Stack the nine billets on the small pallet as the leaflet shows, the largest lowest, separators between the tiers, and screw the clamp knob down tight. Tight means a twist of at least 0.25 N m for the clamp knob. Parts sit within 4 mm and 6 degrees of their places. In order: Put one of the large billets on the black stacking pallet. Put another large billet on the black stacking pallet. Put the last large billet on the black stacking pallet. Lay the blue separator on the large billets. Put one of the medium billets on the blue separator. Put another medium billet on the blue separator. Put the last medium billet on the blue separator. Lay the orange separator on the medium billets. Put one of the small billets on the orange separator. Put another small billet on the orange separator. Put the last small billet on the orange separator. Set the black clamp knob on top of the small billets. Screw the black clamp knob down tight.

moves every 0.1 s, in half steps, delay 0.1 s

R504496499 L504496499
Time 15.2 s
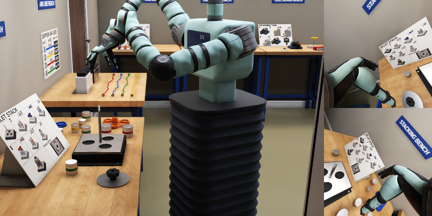C516 R427578702500600500409500459081t513490603i518589604m503590605e494482735 L447565610500600500591500541081t513510603i518411604m503410605e504556564

R504498499
R506506499500498500500 L504498497
R508520503500494498500
R511532508499490496500e485534536
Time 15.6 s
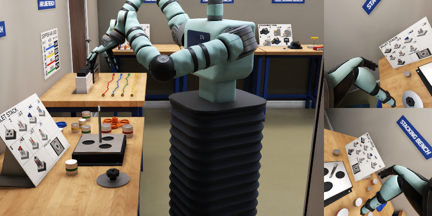C516 R427580702500600500409500458081t513490603i518589604m503590605e493483736 L447565610500600500591500541081t513510603i518411604m503410605e504556564

R516546510499488496500e486554557
R520556511497486496500e487570566
R524566513497484496500e492584574
R528572512498484498500e501600579
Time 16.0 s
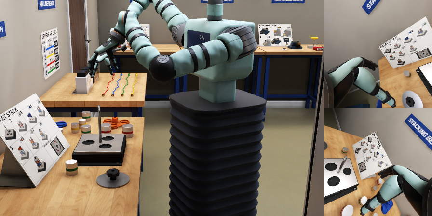C516 R431594705504600499415503447081t513490603i518589604m503590605e490499752 L447565610500600500591500541081t513510603i518411604m503410605e504556564

R534578513496484501500e513614577
R536580515496486501500e527626573
R540582514496488503500e542634565
R543580516499490504500e558636554
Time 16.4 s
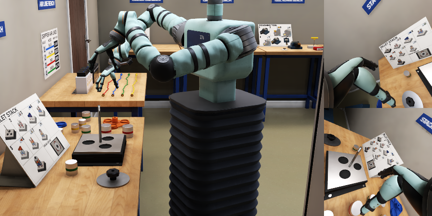C516 R437610708504600497421502439081t513490603i518589604m503590605e493519764 L447565610500600500591500541081t513510603i518411604m503410605e504556564

R545578516499494504500e568630539
R547574516501496504500e576624523
R546570514503498506500e580612511
R546562514e581598499
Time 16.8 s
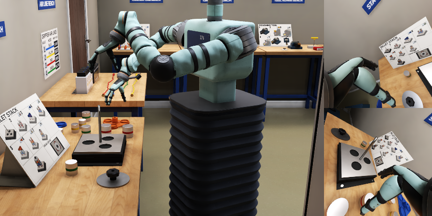C516 R446628712501600496424499435081t513490603i518589604m503590605e508548774 L447565610500600500591500541081t513510603i518411604m503410605e504556564

R544554512502502502500e575584489
R540546510504502501500e564568485
R533536507504502501500e554552484
R525524507504502499500e540536486
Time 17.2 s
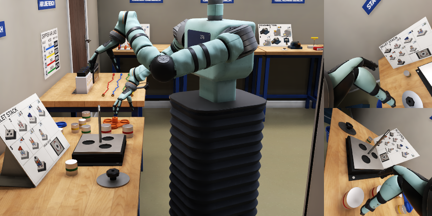C516 R455640715500600499423499436081t513490603i518589604m503590605e524567772 L447565610500600500591500541081t513510603i518411604m503410605e504556564

R517512504e523520491
hold
hold
hold
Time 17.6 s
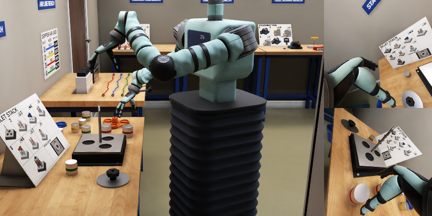C516 R458643716500600500423500436081t513490603i518589604m503590605e530572770 L447565610500600500591500541081t513510603i518411604m503410605e504556564

hold
hold
R504494497
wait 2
R504500499
